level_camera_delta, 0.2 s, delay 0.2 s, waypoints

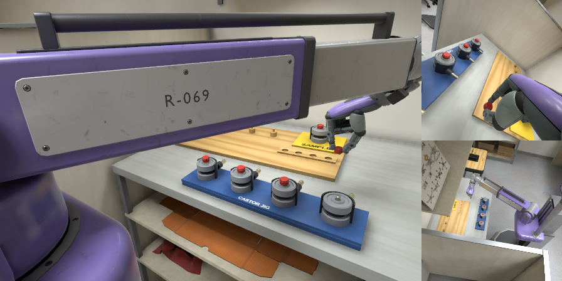R 290 264 546, 1 100 1, -76 0 66, 0, tips 15 34 122, 16 62 122, 7 31 72, -8 28 66, -17 31 57. Base. Camera 365, -3 39 92, 100 7 0

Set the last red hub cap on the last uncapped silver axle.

R473504434499504500500t501509497i501492498m500501498r499501498l501500501 B500500500
